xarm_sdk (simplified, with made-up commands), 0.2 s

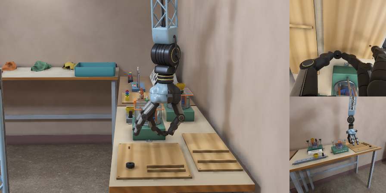R 530 -291 65, 0 0 -100, -97 24 0, 21, tips 0 -24 176, 30 106 170, 0 21 177, -30 106 170. Camera 5 -1648 484, 31 93 -20, 95 -31 0
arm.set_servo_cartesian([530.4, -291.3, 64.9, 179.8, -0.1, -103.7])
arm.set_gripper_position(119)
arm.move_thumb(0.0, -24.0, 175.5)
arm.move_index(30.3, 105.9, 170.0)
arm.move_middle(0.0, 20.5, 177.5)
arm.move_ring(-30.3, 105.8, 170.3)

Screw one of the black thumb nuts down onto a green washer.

arm.set_servo_cartesian([531.4, -274.1, 119.5, 179.6, 0.0, -103.7])
arm.set_gripper_position(38)
arm.move_thumb(0.0, -16.8, 173.5)
arm.move_index(30.3, 98.9, 174.0)
arm.move_middle(0.0, 10.8, 174.0)
arm.move_ring(-30.3, 97.3, 174.8)
